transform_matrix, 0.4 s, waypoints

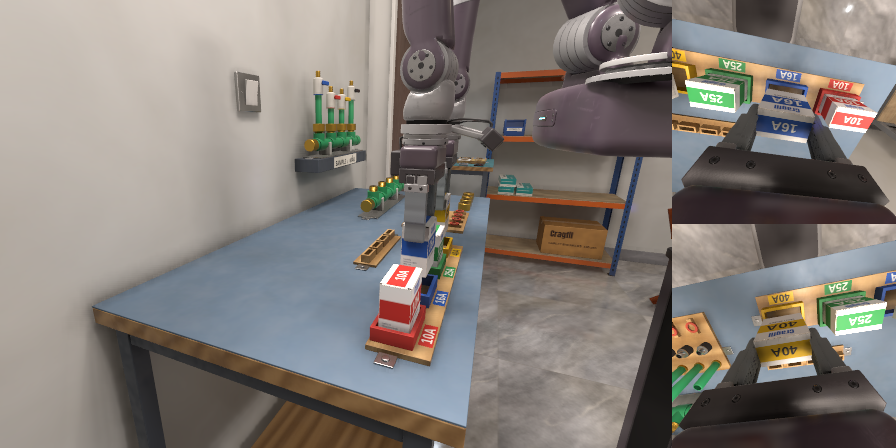R 303 -64 968, -1 -1 -100, -1 100 -1, 65. L 300 153 970, -1 0 -100, 1 100 0, 65. Base. Camera 209 671 1121, 39 -88 -28, -91 -41 0
right matrix: -1.000 -0.007 -0.006 0.303 -0.007 1.000 -0.009 -0.064 0.006 -0.009 -1.000 0.968; gripper: 0.065
left matrix: -1.000 0.008 -0.006 0.300 0.008 1.000 0.002 0.153 0.006 0.002 -1.000 0.970; gripper: 0.065
base: 0.000 0.000 0.000

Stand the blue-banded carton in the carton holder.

right matrix: -1.000 -0.007 -0.006 0.303 -0.007 1.000 -0.009 -0.065 0.006 -0.009 -1.000 0.966; gripper: 0.063
left matrix: -1.000 0.007 -0.011 0.301 0.007 1.000 0.003 0.154 0.011 0.003 -1.000 0.967; gripper: 0.063
base: -0.001 0.000 0.000
